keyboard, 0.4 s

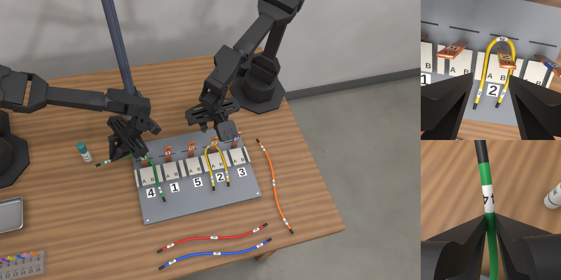R -221 901 435, -48 79 -39, -65 -2 76, 7. L 63 828 506, 0 100 -2, 93 1 38, 30. Camera 999, 7 87 49, 100 -8 0

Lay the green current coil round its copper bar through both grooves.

R> d32 f15 s48 i10 q33 l6 x7
